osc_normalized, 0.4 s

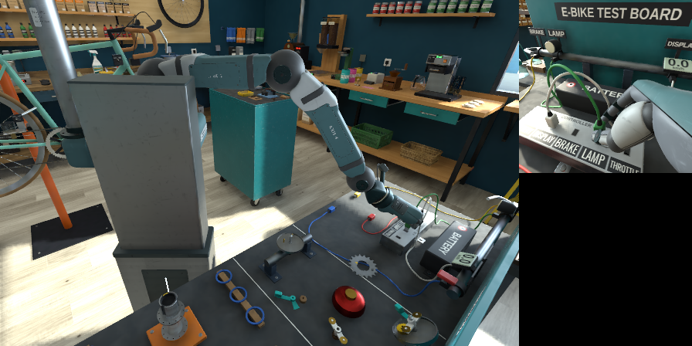R -72 -740 80, 38 -51 -77, -80 -61 1, 3, tips 15 34 124, 16 60 125, 7 45 63. Base. Camera -691 -252 597, 87 -3 -49, -2 -100 2

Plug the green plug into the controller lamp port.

[0.013, 0.004, -0.020, -0.006, -0.019, -0.014, 1.00, -0.001, 0.007, -0.006, 0.002, -0.006, -0.004, 0.000, 0.000, 0.000, 0.000, 0.000, 0.000]
